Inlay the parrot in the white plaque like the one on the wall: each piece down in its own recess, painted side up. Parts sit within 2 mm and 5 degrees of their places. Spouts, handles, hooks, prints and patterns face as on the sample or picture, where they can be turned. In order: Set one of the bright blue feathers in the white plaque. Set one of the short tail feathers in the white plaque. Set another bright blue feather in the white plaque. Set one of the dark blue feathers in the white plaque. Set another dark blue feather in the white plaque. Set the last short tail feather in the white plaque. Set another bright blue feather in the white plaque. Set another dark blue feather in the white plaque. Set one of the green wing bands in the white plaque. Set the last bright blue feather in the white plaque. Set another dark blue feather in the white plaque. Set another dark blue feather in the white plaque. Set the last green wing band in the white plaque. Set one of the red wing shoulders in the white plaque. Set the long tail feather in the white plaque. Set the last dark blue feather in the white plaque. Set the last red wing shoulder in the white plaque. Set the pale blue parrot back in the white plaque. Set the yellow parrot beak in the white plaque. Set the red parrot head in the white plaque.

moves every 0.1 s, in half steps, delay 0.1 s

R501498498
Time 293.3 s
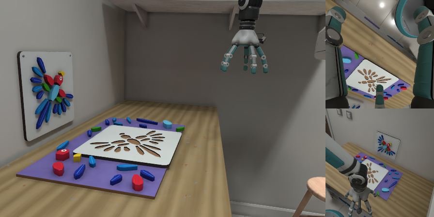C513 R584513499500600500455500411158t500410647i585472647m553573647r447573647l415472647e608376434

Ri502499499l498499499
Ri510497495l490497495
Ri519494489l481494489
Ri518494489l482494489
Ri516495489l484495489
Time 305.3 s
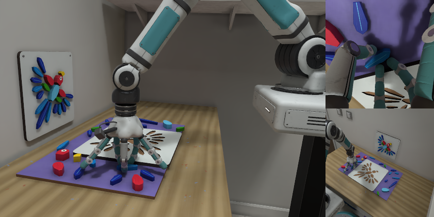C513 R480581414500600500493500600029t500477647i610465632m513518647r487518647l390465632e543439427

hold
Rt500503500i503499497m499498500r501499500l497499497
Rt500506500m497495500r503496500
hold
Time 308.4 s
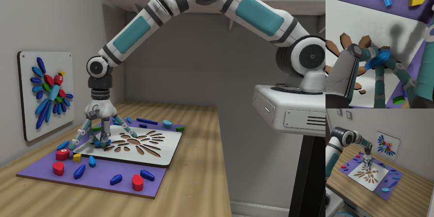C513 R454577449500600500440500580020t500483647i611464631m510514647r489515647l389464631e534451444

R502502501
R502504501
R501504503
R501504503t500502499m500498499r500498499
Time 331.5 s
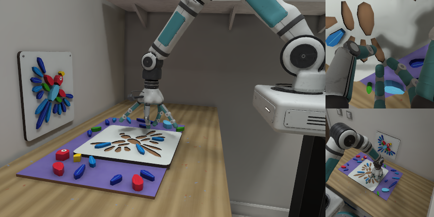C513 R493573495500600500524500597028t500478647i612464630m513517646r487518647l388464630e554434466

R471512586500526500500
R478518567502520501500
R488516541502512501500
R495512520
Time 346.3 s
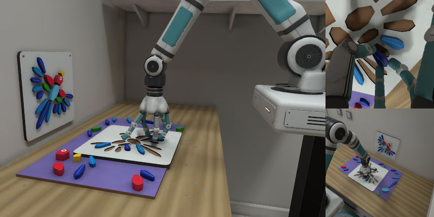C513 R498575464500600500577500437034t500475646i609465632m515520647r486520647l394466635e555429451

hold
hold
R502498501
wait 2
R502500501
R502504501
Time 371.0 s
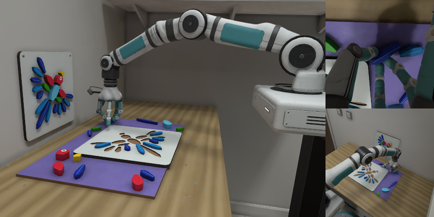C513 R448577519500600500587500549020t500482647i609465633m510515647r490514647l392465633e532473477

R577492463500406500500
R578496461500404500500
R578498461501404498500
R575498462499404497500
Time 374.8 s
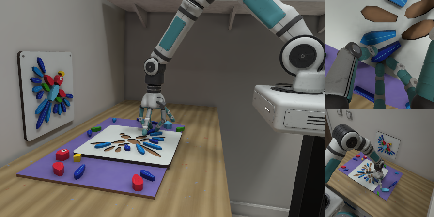C513 R496577495500600500415500552024t500480647i613463629m512516647r489516647l388464629e553434466

R533478515500560500500t500495500m503503500r497503500
R538484518500574500500t500492500m505506500r495506500
R543492522500582500500
R545496523500586500500
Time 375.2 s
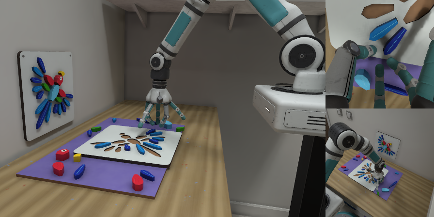C513 R503573498500600500444500583031t500476647i613463629m514519647r486518647l388464629e558430467

R545498521500586500500
R544498520500586500500
R545498523500586500500
R545500521500584500500m500500499
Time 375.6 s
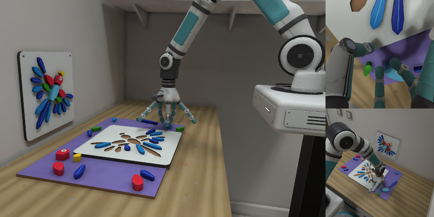C513 R512572502500600500506500600039t500472647i613463629m516522647r484522647l388464629e563428469

R544500520500582500500
R542502519500580500500
R534508518500568500500
R527514513500552500500
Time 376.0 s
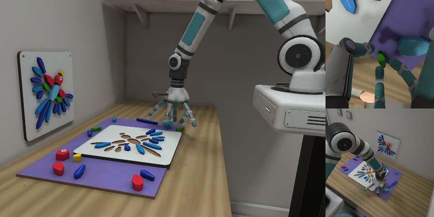C513 R521573507500600500564500577039t500472647i613463629m516522646r484522647l388464629e567426471

R516514508501532498500
R510512502501514498500
R504506500502504501500
hold
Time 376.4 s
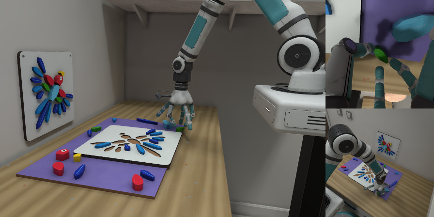C513 R525576509501600500582500557039t500472647i613463629m516522646r484522647l388464629e567428473

hold
hold
R500502500
R500508500
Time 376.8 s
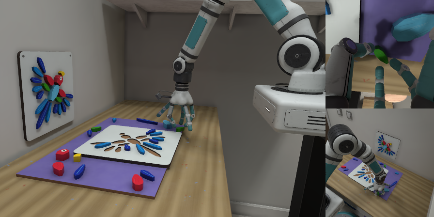C513 R525576509500600500582500557039t500472647i613463629m516522646r484522647l388464629e567428473

R502512501
R502514501
R502512501
R502508501
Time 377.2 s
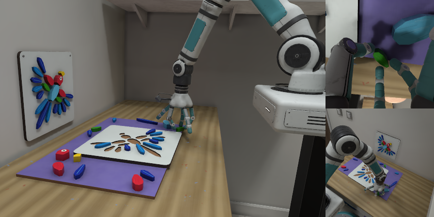C513 R525579509500600500582500557039t500472647i613463629m516522646r484522647l388464629e566429475

R503504499
hold
hold
Rt500502500m499499500r502498500
Rt500505500m497496500r504495500
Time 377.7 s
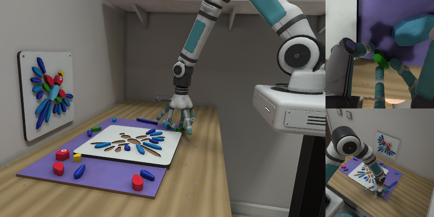C513 R525580509500600500582500557039t500472647i613463629m516522646r484522647l388464629e565430475

Rt500505500
Rt500505500m497496500r504495499
Rt500501500m497496500
Rt500502499i499500501m499499499r501498499l501500501
Ri497501502l502500502
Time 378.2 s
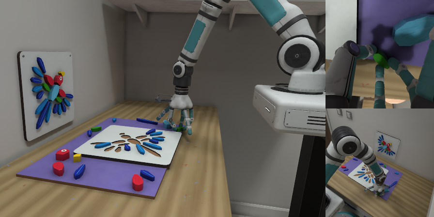C513 R525580509500600500582500557030t500477647i613463629m514519647r487518647l388464629e565430475

Ri497501503
Ri497501503r502499499l503501503
hold
hold
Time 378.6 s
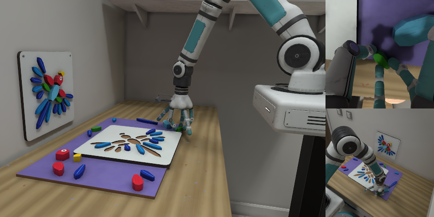C513 R525580509500600500582500557030t500477647i610464632m514519646r487518647l390464631e565430475

R501492498500496500500
R498482495500488500500
R491474487500470500500
R482470481500452500500
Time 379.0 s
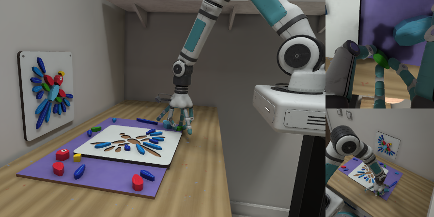C513 R525579508500600500580500560030t500477647i609465633m514519646r487518647l391465633e566429474

R477472474500432500500
R473478468500416500500
R470486464498410499500
R468494463498408499500
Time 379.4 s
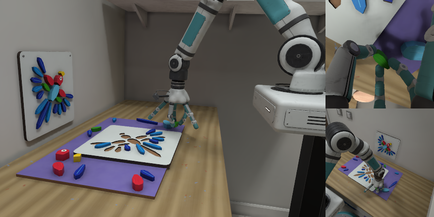C513 R520573503500600501542499591030t500477647i609465633m514519646r487518647l391465633e566426469

R468498463499408502500
R471500462499406502500
R471500462500406500500
R468498463500408500500
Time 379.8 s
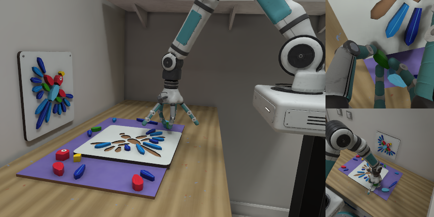C513 R512573495500600500473500596030t500477647i609465633m514519646r487518647l391465633e563427465

R468498463500408500500
R470498464500408500500
R470498464497408501500
R470498464497406501500
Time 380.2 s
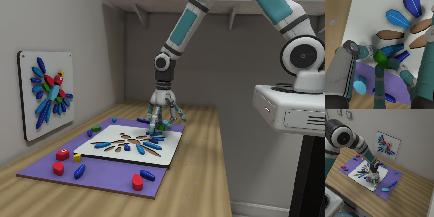C513 R505573487500600501417500556030t500477647i609465633m514519646r487518647l391465633e560428461

R469498466500406500500
R470500464500408500500
R468500463499410502500
R471500467499412502500
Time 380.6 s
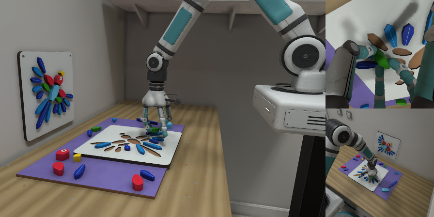C513 R498573479500600500401500489030t500477647i609465633m514519646r487518647l391465633e556429458

R476506471500424500500
R482512476500440500500
R491514487500462500500
R496510494499482502500
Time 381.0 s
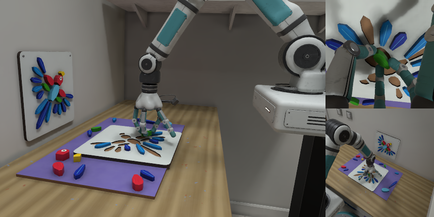C513 R492574472500600500422500437030t500477647i609465633m514519646r487518647l391465633e552431455

R501506498499494502500
R502500501
hold
hold
hold
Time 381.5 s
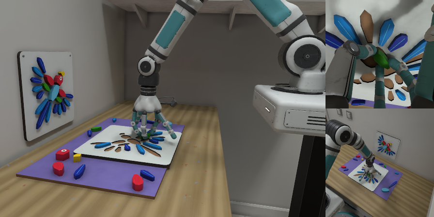C513 R491576472500600500428500431030t500477647i609465633m514519646r487518647l391465633e551432455

hold
hold
R501500503
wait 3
R504500502
R504504502
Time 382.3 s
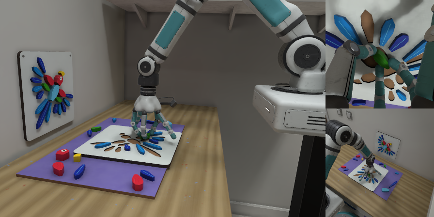C513 R491576472500600500428500431030t500477647i609465633m514519646r487518647l391465633e551432455

R504506502
R502506501500502500500
R502506501
R503506499t500501499
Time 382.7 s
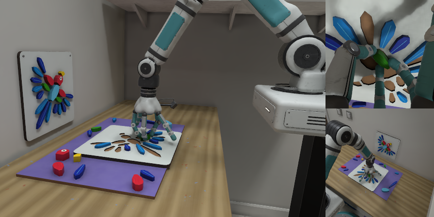C513 R492578472500600500427500431030t500477647i609465633m514519646r487518647l391465633e550433456

Rt500501500m499500500r501500500
Rt500499500m500501500r500501500
Rr499501500
Rt500499500m501501500r499501500
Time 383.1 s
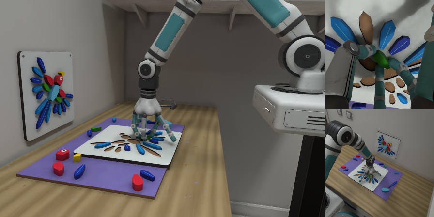C513 R492579472500600500427500431032t500476647i609465633m515520647r487518647l391465633e550434456

Rt500499500r499501500
Rt500499500
Ri501500499r499501500l499500499
R503498499i502499498m499499500r499501500
Rl498499498
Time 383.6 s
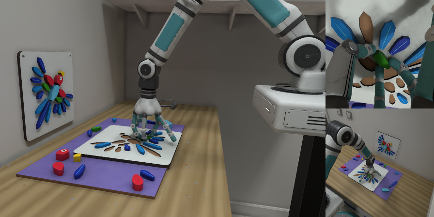C513 R492579472500600500427500431034t500475647i609465633m516521647r485520647l391465633e550434456

Ri503499498l497499498
Rl497499498
Ri501500499
Ri501500499
R502492501l499500499
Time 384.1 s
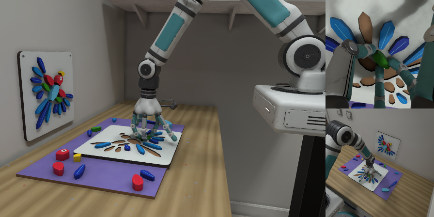C513 R492579472500600500427500431034t500475647i611464631m515520647r485520647l388464630e550434455

R501486503i503499497
R497478505500504500500
R494474513500512500500t500499500i503499497m501501500
R482480529500528500500t500495500m503504500r498504500
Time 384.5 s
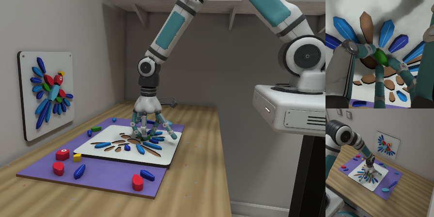C513 R491576472500600500427500432034t500475647i611464631m515520647r485520647l387464629e551432455

R469488547500548500500t500495500m503505500r497504500
R454494567500568500500t500496500
R444496582500582500500
R441498589500590500500
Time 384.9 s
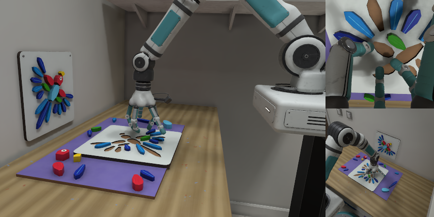C513 R485573482500600500408500461043t500470647i611464631m517524647r483524647l387464629e550435459

R438498590502592501500
R438498590502592501500
R439498589500590500500
R439500589499590502500
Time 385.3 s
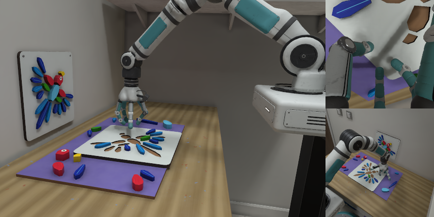C513 R471573501501600500404501529045t500470647i611464631m518524647r482524647l387464629e543446469

R439500589502590501500
R444500584502586501500
R447500577502580501500
R453504569501570503500
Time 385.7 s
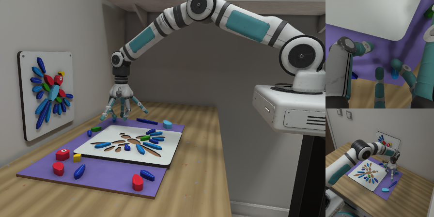C513 R458574521501600499443501582045t500470647i611464631m518524647r482524647l387464629e537463478

R461510557501558503500
R472512542502542501500
R483512523502524501500
R494506508501510503500
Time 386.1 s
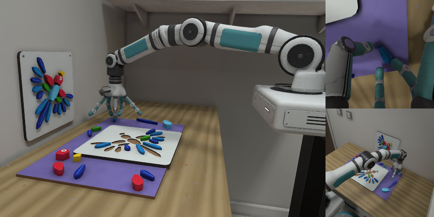C513 R450576533501600499484501599045t500470647i611464631m518524647r482524647l387464629e533484484

R499500502501504503500
hold
hold
hold
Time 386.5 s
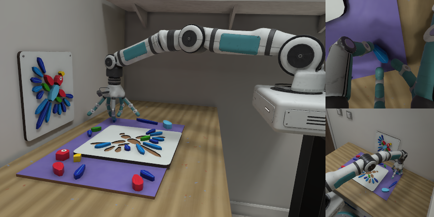C513 R448577535500600500489500599045t500470647i611464631m518524647r482524647l387464629e533487484

hold
hold
R503498497
hold
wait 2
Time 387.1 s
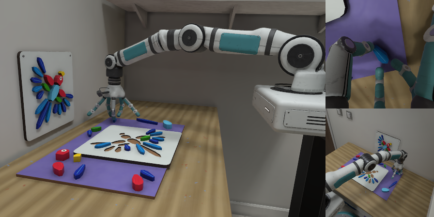C513 R448577535500600500489500599045t500470647i611464631m518524647r482524647l387464629e533487484

R501500498
R501504498
R503510499
R503512499
R503510499
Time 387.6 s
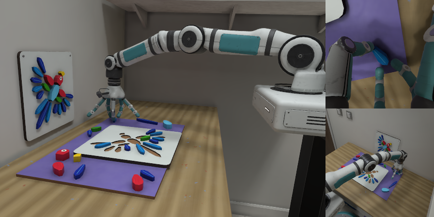C513 R448579534500600500489500599045t500470647i611464631m518524647r482524647l387464629e533488484

R503506499
R503502499
hold
Rt500502500i501500499m499498500r502498500
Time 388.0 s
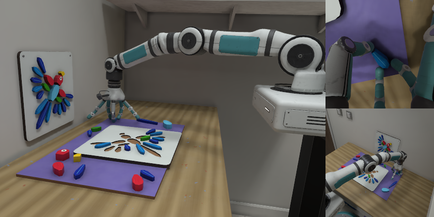C513 R448581535500600500489500599045t500470647i611464631m518524647r482524647l387464629e533489484

Rt500506500m497496500r504495500
Rm497496500
Rt500506500i502499498m497496500r504495499
Rt500501500m499499500r502498499
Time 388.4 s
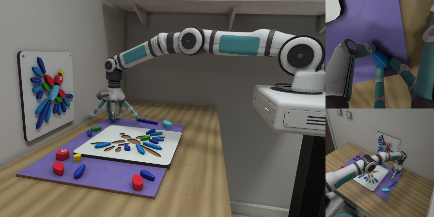C513 R448581534500600500489500599036t500474647i610464632m516522647r485521648l387464629e533489484

Rt500502499i501499498m499499499r502498499l502500502
Rl503501503
Ri500501500m498499499
Ri501500499l501500501
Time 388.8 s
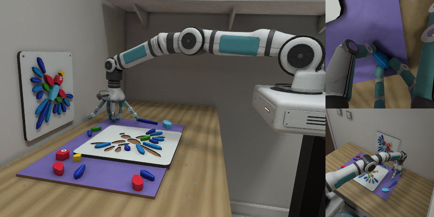C513 R448581534500600500489500599035t500475647i609464633m516521647r485520647l389464631e533489484

hold
hold
R503490493500496500500
R507482485500488500500
R511474467502470501500
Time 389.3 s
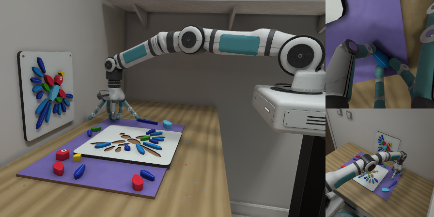C513 R448580534500600500486500599035t500475647i607465634m516521647r485520647l389464631e533488484

R515470448500450500500
R519470425500430500500
R523480412500416500500
R525488403500408500500
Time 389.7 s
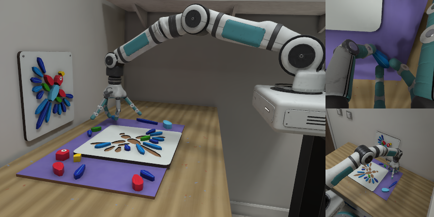C513 R451574521500600500446500584035t500475647i607465634m516521647r485520647l389464631e534471479

R527494404501406498500
R527498404501406498500
R527498404498408499500
R527498404498408499500
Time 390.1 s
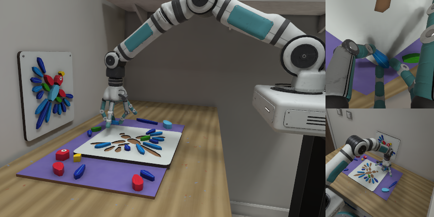C513 R457574500500600501404500529035t500475647i607465634m516521647r485520647l389464631e536456469

R525498403500406500500
R525498403500406500500
R527498404498406499500
R526498406498406499500
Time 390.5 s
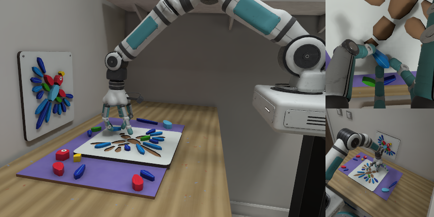C513 R462574478500600501408500460035t500475647i607465634m516521647r485520647l389464631e538447459

R526498406500408500500
R524498405500408500500
R525500408498410499500
R523506422498424499500
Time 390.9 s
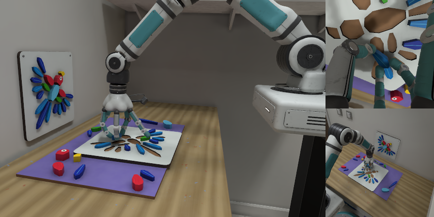C513 R466574457499600500456500410035t500475647i607465634m516521647r485520647l389464631e541442449

R517510440500440500500
R511510463500462500500
R508508484498482499500
R503504497498494499500
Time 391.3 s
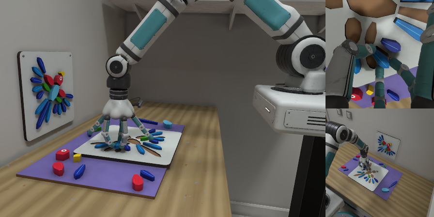C513 R469576446500600500494500400035t500475647i607465634m516521647r485520647l389464631e541440442

R502500501
hold
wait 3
R503498503
R502498505
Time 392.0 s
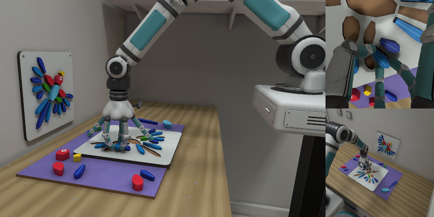C513 R469576445500600500495500400035t500475647i607465634m516521647r485520647l389464631e541441442

hold
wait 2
R502500501
R502504501
R502506501
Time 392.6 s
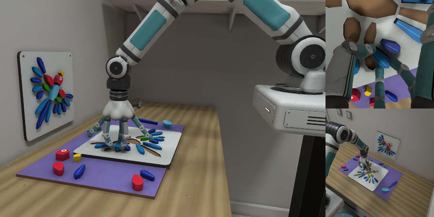C513 R469577446500600500495500400035t500475647i607465634m516521647r485520647l389464631e541441442

R502506501
R504504502
R504504502t500501499i502499498r502499499
Rt500501500i501500499m499500500r501500500
